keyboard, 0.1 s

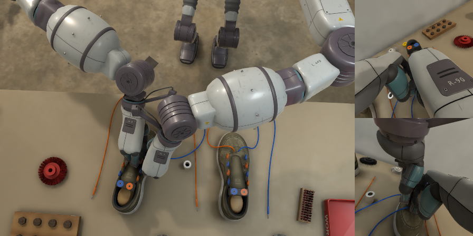R -121 949 155, 8 96 -26, -34 -22 -91, 0, tips 24 48 133, 28 64 136, 9 55 84. L -89 948 148, -15 96 24, 20 -21 96, 0, tips 24 -48 134, 28 -67 136, 8 -56 79. Base. Camera 1023, -1 96 27, 100 1 0

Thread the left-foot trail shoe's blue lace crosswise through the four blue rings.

-
